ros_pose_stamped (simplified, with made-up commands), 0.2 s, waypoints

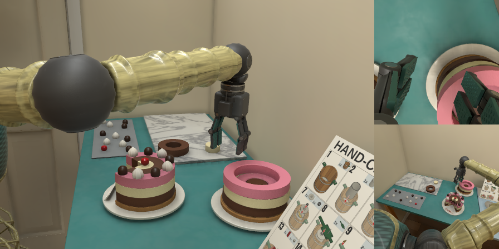R 690 -541 134, 0 1 -100, 43 -90 -1, 64. Camera 105 -1199 481, 53 79 -32, 83 -56 2
pose: {position: {x: 0.6899, y: -0.5415, z: 0.1344}, orientation: {x: -0.975, y: -0.220, z: 0.001, w: 0.004}}
gripper: {position: 0.0635}

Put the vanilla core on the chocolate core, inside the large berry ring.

pose: {position: {x: 0.7370, y: -0.4528, z: 0.1144}, orientation: {x: -0.975, y: -0.222, z: -0.001, w: 0.005}}
